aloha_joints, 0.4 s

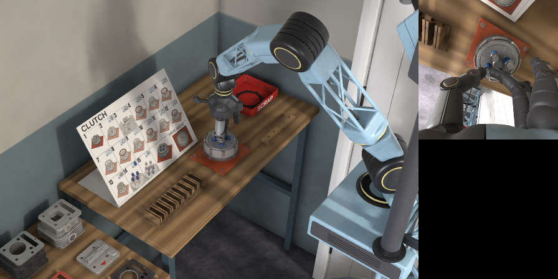R joints -44 34 -50 116 36 47 39, 632 48 111, 0 0 -100, 42 -91 0, 6, tips 0 -16 175, 30 96 176, 0 13 177, -30 95 175. Torso joints 487. Base. Camera -359 1367 1486, 47 -60 -65, -78 -63 1
[-0.772, 0.591, -0.872, 2.016, 0.620, 0.825, 0.675, 0.04, 0.000, -0.016, 0.175, 0.030, 0.096, 0.176, 0.000, 0.013, 0.177, -0.030, 0.095, 0.175, 0.487, 0.000, 0.000, 0.000]

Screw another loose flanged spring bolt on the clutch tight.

[-0.863, 0.667, -1.010, 2.017, 0.748, 0.885, 1.186, 0.00, 0.000, 0.001, 0.167, 0.030, 0.096, 0.176, 0.000, -0.012, 0.165, -0.030, 0.096, 0.175, 0.487, 0.000, 0.000, 0.000]
